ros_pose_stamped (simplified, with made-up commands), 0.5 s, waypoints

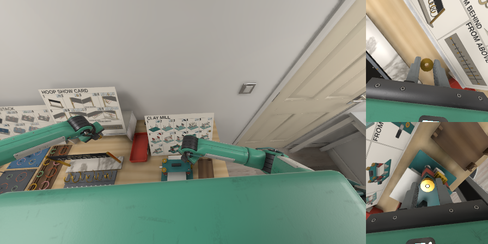R 358 -47 123, 0 0 -100, -71 -71 0, 36. L 517 486 183, 27 21 -94, 71 -71 4, 26. Base. Camera 127 -2 838, 58 -4 -82, -6 -100 0
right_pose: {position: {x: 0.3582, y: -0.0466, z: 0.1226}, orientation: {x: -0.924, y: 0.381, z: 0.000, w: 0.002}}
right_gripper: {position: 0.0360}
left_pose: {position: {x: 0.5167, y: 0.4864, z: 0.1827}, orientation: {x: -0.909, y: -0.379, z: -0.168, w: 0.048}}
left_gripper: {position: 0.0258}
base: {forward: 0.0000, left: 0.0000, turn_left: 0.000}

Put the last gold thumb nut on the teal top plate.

right_pose: {position: {x: 0.3580, y: -0.0475, z: 0.1223}, orientation: {x: -0.992, y: -0.123, z: 0.001, w: 0.001}}
left_pose: {position: {x: 0.5168, y: 0.4861, z: 0.1829}, orientation: {x: -0.909, y: -0.378, z: -0.169, w: 0.049}}
left_gripper: {position: 0.0000}
base: {forward: 0.0000, left: -0.0002, turn_left: 0.000}
